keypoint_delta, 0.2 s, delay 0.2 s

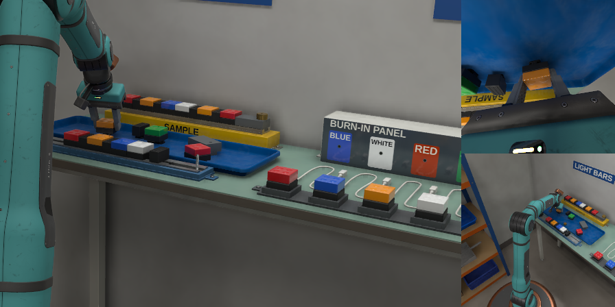R -298 420 1779, 8 88 46, -99 0 16, 45. Camera 453, 1 26 97, 100 -5 0

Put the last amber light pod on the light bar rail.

R506444493488501504507501496
